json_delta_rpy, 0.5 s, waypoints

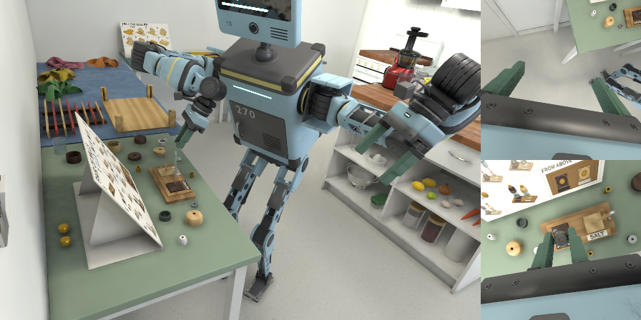R 454 -71 191, 43 -26 -86, -49 -87 2, 24. L 497 527 389, 33 -39 -86, -76 -65 0, 110. Base. Camera 1127 622 678, -73 -48 -49, -60 80 11

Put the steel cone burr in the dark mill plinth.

{"right": {"position": {"x": 19.4, "y": 1.8, "z": -6.6}, "rotation": {"roll": 0.0, "pitch": 0.0, "yaw": -0.5}, "grip": 0.00}, "left": {"position": {"x": 0.0, "y": 0.1, "z": 0.0}}}
